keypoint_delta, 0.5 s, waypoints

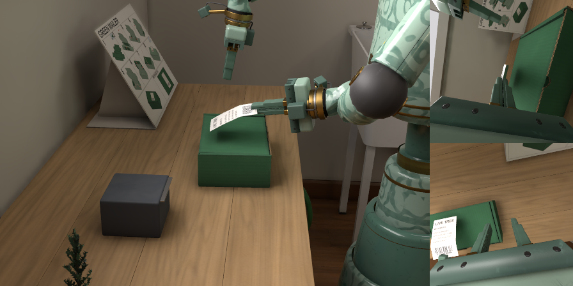R 34 410 1453, -17 98 1, 2 0 100, 42. L 97 443 1274, -94 18 29, 18 98 0, 0. Base. Camera 1391, 0 38 92, 100 0 0

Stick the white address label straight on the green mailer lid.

R500500500 L499507519500495501502504501 B500499500
